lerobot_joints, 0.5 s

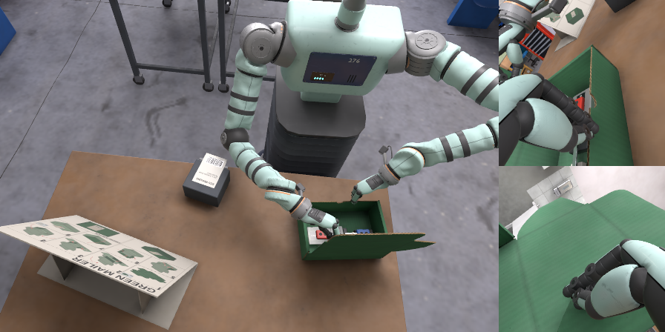R joints 34 16 -19 97 72 -53 -25, 553 0 141, 44 46 -77, 33 72 61, 0, tips 12 43 100, 20 40 105, 3 39 104. L joints 89 66 -107 128 34 -27 69, 397 91 92, 8 -12 -99, -50 85 -14, 0, tips 10 -39 103, 17 -39 104, 2 -43 105. Torso joints 251. Base. Camera 867 -256 1023, -52 1 -86, -5 100 4
{"right_j1.pos": 34.5, "right_j2.pos": 16.0, "right_j3.pos": -18.8, "right_j4.pos": 97.0, "right_j5.pos": 71.8, "right_j6.pos": -53.1, "right_j7.pos": -24.6, "right_grip.pos": 0, "right_thumb_x.pos": 12.0, "right_thumb_y.pos": 43.0, "right_thumb_z.pos": 99.9, "right_index_x.pos": 19.7, "right_index_y.pos": 40.5, "right_index_z.pos": 105.0, "right_middle_x.pos": 3.1, "right_middle_y.pos": 38.6, "right_middle_z.pos": 104.0, "left_j1.pos": 89.3, "left_j2.pos": 65.9, "left_j3.pos": -106.9, "left_j4.pos": 128.0, "left_j5.pos": 33.5, "left_j6.pos": -26.6, "left_j7.pos": 68.8, "left_grip.pos": 0, "left_thumb_x.pos": 9.7, "left_thumb_y.pos": -39.5, "left_thumb_z.pos": 102.5, "left_index_x.pos": 16.8, "left_index_y.pos": -39.3, "left_index_z.pos": 104.4, "left_middle_x.pos": 1.9, "left_middle_y.pos": -42.9, "left_middle_z.pos": 105.4, "t1.pos": 251.3, "forward.pos": 0.0, "left.pos": 0.0, "turn_left.pos": 0.0}

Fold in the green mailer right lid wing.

{"right_j1.pos": 35.8, "right_j2.pos": 15.7, "right_j3.pos": -18.8, "right_j4.pos": 95.0, "right_j5.pos": 72.2, "right_j6.pos": -52.6, "right_j7.pos": -25.4, "right_grip.pos": 0, "right_thumb_x.pos": 8.1, "right_thumb_y.pos": 37.3, "right_thumb_z.pos": 100.5, "right_index_x.pos": 22.2, "right_index_y.pos": 42.8, "right_index_z.pos": 105.8, "right_middle_x.pos": 2.9, "right_middle_y.pos": 41.0, "right_middle_z.pos": 105.0, "left_j1.pos": 88.4, "left_j2.pos": 65.4, "left_j3.pos": -106.8, "left_j4.pos": 127.0, "left_j5.pos": 33.0, "left_j6.pos": -26.0, "left_j7.pos": 68.7, "left_grip.pos": 0, "left_thumb_x.pos": 14.1, "left_thumb_y.pos": -51.0, "left_thumb_z.pos": 97.8, "left_index_x.pos": 16.3, "left_index_y.pos": -30.5, "left_index_z.pos": 100.3, "left_middle_x.pos": 3.4, "left_middle_y.pos": -36.3, "left_middle_z.pos": 102.0, "t1.pos": 250.8, "forward.pos": 0.0, "left.pos": 0.1, "turn_left.pos": 0.0}
